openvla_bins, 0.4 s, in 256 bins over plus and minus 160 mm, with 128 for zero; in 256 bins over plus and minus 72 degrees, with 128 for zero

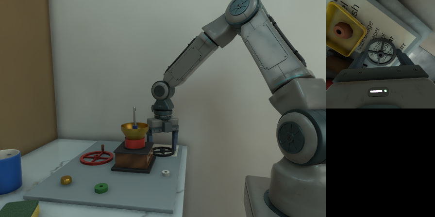R -2 154 832, -1 99 17, 88 -7 47, 91. Camera 316, 1 -99 -17

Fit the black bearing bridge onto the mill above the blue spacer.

129 74 118 128 128 128 188
